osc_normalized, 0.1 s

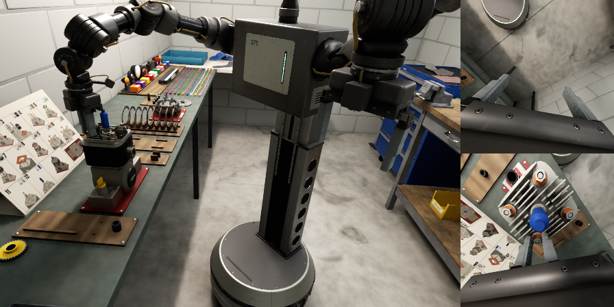R 679 -194 1062, 0 0 -100, -28 96 0, 20. L 439 486 1226, 0 0 -100, 0 100 0, 110. Base. Camera 878 670 1442, -58 -65 -49, -76 65 5

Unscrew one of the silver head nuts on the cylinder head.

[0.000, 0.000, 0.000, 0.000, 0.000, 0.000, 1.00, 0.000, 0.000, 0.000, 0.000, 0.000, 0.000, -1.00, 0.000, 0.000, 0.000]
